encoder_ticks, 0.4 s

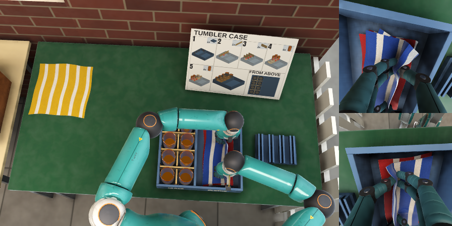R joints 94 50 -72 120 82 -88 -21, 393 -78 43, 0 0 -100, -34 94 0, 0, tips 0 -7 145, 12 10 147, -12 9 147. L joints 105 27 -79 74 -91 84 5, 529 -30 42, 0 0 -100, 45 -89 0, 0, tips 0 6 146, 12 -4 147, -12 -5 148. Torso joints 425. Base. Camera 85 21 1461, 31 14 -94, 38 -92 -1
3114,2621,1226,3409,2986,1045,1814,0,0,-7,145,12,10,147,-12,9,147,3247,2359,1153,2886,1008,3000,2107,0,0,6,146,12,-4,147,-12,-5,148,425,0,0,2048

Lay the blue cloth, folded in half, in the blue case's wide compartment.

3106,2622,1221,3407,2977,1050,1810,0,0,15,132,12,-9,138,-12,-10,138,3243,2350,1151,2874,1004,2994,2102,0,0,-18,131,12,15,137,-12,17,137,425,0,0,2048
